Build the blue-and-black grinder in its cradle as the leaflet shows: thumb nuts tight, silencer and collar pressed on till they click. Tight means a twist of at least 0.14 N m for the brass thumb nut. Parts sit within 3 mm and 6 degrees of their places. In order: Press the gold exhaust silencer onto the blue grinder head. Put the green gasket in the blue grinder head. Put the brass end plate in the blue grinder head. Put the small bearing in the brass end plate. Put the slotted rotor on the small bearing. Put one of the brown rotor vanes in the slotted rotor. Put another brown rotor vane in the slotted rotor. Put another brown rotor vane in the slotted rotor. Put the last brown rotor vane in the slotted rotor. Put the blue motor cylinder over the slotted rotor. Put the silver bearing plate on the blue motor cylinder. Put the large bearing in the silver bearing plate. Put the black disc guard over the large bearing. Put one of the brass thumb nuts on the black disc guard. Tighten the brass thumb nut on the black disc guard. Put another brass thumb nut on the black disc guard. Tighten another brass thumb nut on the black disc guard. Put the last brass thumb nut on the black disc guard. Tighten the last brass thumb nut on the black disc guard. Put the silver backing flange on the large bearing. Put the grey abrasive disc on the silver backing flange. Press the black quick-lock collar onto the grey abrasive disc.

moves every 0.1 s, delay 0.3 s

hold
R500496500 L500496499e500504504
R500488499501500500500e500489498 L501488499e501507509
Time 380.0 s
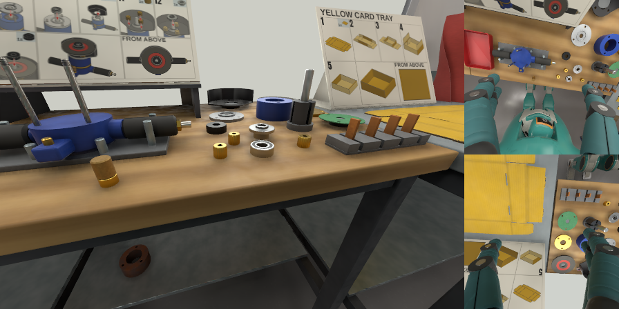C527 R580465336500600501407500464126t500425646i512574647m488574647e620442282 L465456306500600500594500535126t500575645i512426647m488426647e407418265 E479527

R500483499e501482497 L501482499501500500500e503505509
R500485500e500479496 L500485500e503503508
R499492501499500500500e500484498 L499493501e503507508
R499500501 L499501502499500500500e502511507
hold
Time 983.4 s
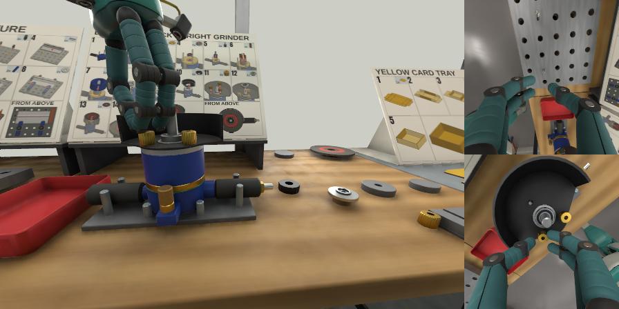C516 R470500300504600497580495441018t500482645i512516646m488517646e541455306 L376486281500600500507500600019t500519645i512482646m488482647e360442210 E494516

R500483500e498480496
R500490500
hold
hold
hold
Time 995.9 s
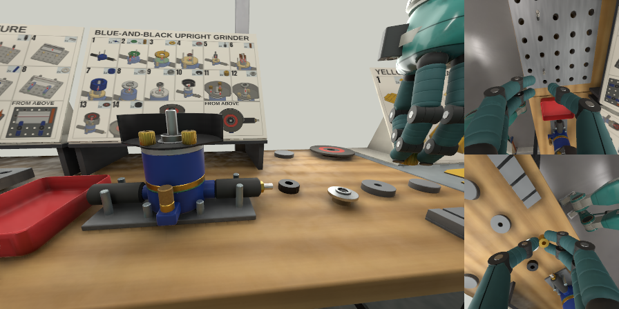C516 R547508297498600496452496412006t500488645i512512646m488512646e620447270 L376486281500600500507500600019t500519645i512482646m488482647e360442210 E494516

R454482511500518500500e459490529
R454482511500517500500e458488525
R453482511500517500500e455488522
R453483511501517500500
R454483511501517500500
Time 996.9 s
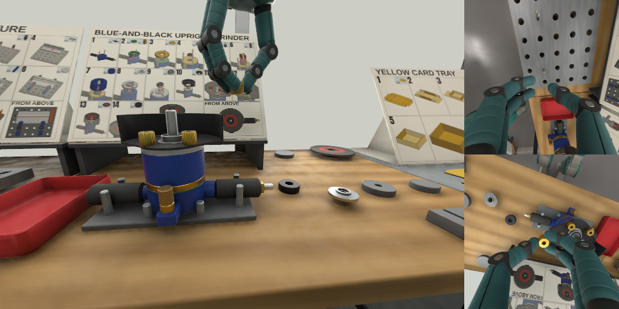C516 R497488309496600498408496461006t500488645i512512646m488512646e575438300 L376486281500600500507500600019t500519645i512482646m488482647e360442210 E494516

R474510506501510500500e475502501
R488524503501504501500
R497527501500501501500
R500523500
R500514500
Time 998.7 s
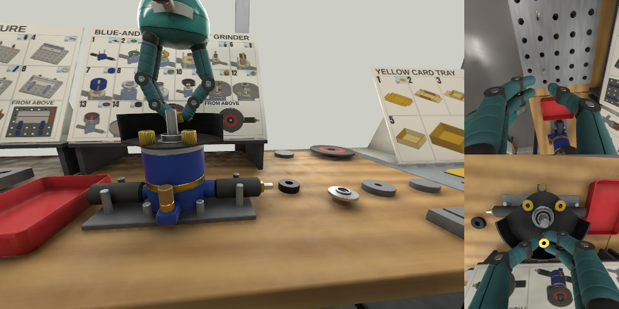C516 R477499314495600500401495485006t500488645i512512646m488511646e553441304 L376486281500600500507500600019t500519645i512482646m488482647e360442210 E494516

hold
hold
hold
R501500499500513499500e499493499
R501500499500523499500
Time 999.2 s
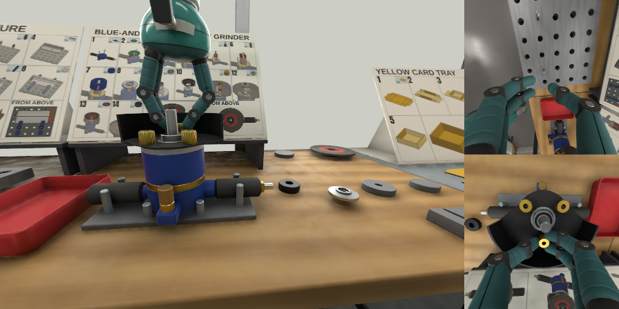C516 R477503314494600500401495485006t500488645i512512646m488512646e554444305 L376486281500600500507500600019t500519645i512482646m488482647e360442210 E494516

R501500499500517500500
hold
hold
Rt500510496i500491497m500491497
Rt500503499i500497499m500497499
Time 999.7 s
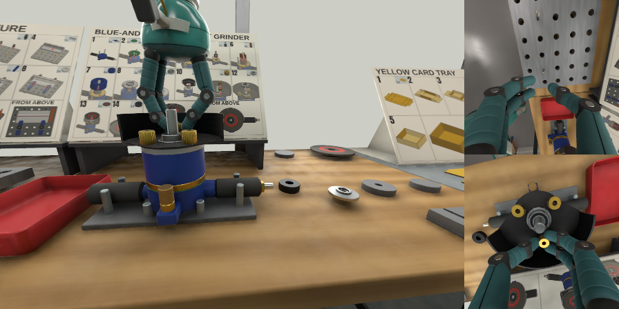C516 R477503314495600501400495506006t500489645i512512646m488512646e554442304 L376486281500600500507500600019t500519645i512482646m488482647e360442210 E494516

Rt500499500i500501500m500501500
Rt500498500i500502500m500502500
Ri500502500
hold
R500500500t500499500
hold
hold
Ri500499499m500499499
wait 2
R499493499500500497500
R499487499499501495500
R499489499499500496500
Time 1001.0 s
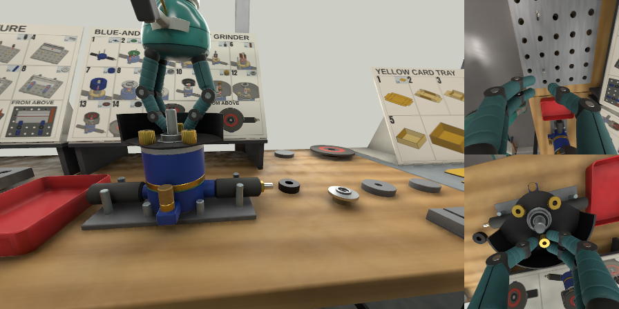C516 R477503314495600501400495507012t500486645i512515646m488515646e554442304 L376486281500600500507500600019t500519645i512482646m488482647e360442210 E494516

Rt500499500i500499500m500501500
Ri500500501
Rt500498500
Ri500501501
hold
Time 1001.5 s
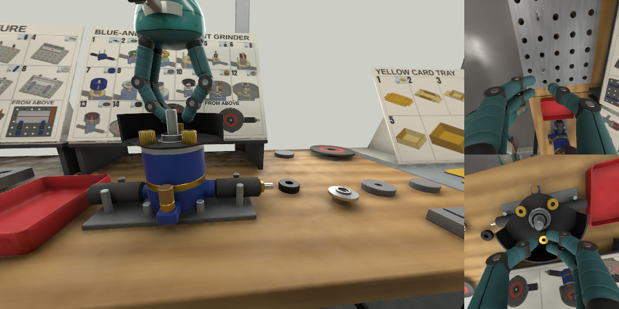C516 R477499313500600500400500507012t500485645i512515646m488515646e550440303 L376486281500600500507500600019t500519645i512482646m488482647e360442210 E494516

R500500501500493500500t500504500i500496500m500496500
R500500501500480500500
R500500501500471500500
R500500501500468500500t500502499i500497499m500499500e500503501
R500500501500468500500t500506498i500494498m500495499
R500500501500468500500t500501500i500499500m500499500
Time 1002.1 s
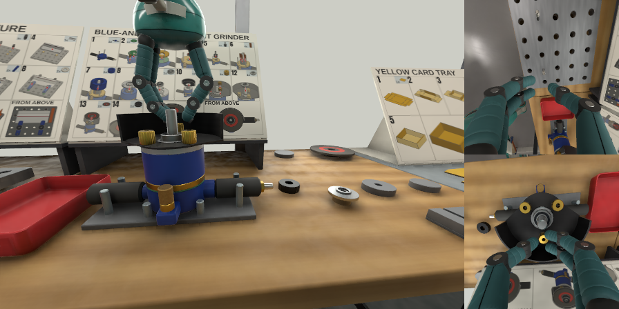C516 R477499314500600500401500487008t500487645i512512647m488513646e550441304 L376486281500600500507500600019t500519645i512482646m488482647e360442210 E494516

R500501501500476500500t500504499i500497499m500497499
R500500500500488500500t500497501i500503501m500501501
Ri500502501
Rt500497501
hold
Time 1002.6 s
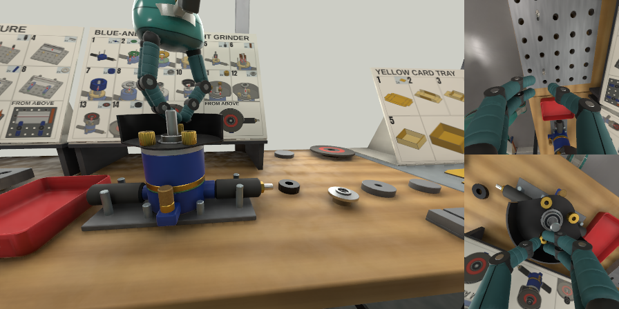C516 R477499314500600500420500440001t500491644i512509646m488510646e550444304 L376486281500600500507500600019t500519645i512482646m488482647e360442210 E494516

hold
hold
hold
Rm500501500
hold
hold
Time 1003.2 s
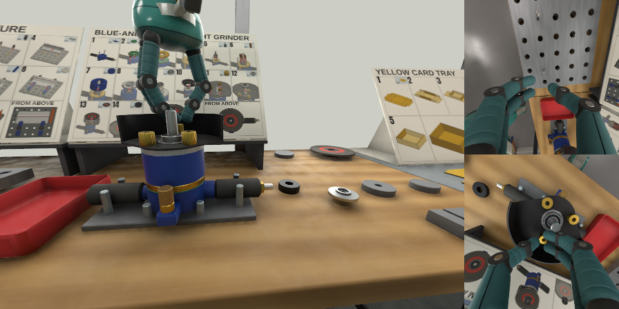C516 R477499314500600500421500439006t500488645i512511647m488511646e550444304 L376486281500600500507500600019t500519645i512482646m488482647e360442210 E494516

hold
hold
hold
hold
R500505501
R500509501500504500500
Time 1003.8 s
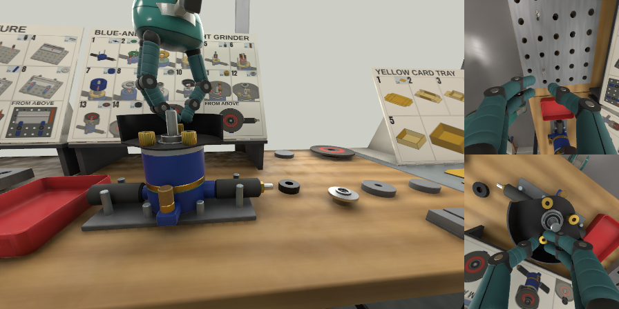C516 R477499314500600500421500439006t500488645i512511647m488511646e550444304 L376486281500600500507500600019t500519645i512482646m488482647e360442210 E494516

R500508500500522500500m500500501e499499500
R501507500500542499500e500493499
R502507500500552499500m500503503e500493498
R502506500499550499500m500504504e500495498
R503503500499532499500
R503499500499508499500m500505504
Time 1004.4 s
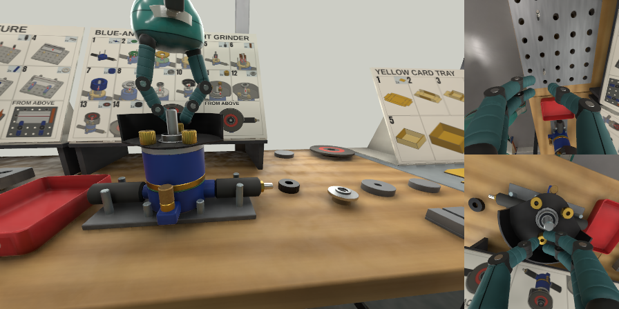C516 R476500314499600501406499467004t500488645i512511647m488508644e550442304 L376486281500600500507500600019t500519645i512482646m488482647e360442210 E494516

R502500501499480499500
R501501502500459500500m500504502
R500501502500449500500e499506502
R499502501500450500500
R499505500500468500500
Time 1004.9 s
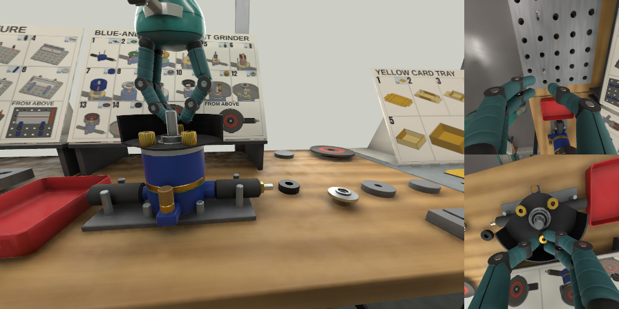C516 R477499314500600500400500500005t500488645i512511647m488510647e550441304 L376486281500600500507500600019t500519645i512482646m488482647e360442210 E494516

R500509499499492500500
R501509499499520499500m500506502
R502508499500542498500m500508503
R502508499500552498500e499493499
R502507498499550499500m500509504e498492497
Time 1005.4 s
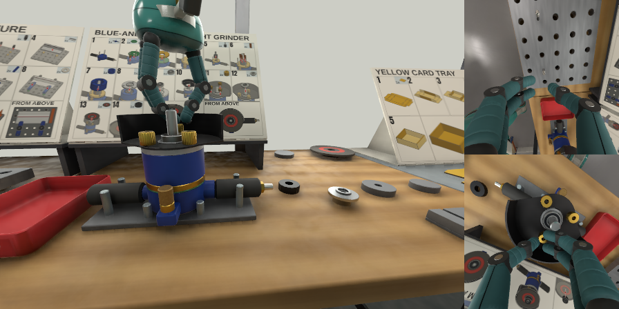C516 R476500314499600500420499441004t500488645i512511647m488508646e551444305 L376486281500600500507500600019t500519645i512482646m488482647e360442210 E494516

R502503499499532499500
R502500500499509499500m500509505
R501500501499481499500
R500500502500459500500m500508504
R500500502500449500500m500498499e500507502
